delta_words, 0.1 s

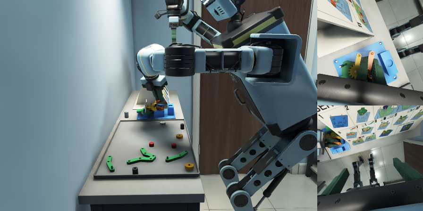R 78 36 1352, 0 100 0, 5 0 100, 110. L -4 290 1163, 24 91 34, 81 0 -58, 12. Base. Camera 1181, -1 27 96, 100 3 0

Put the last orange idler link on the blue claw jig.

L down 6 close 12 B500500500
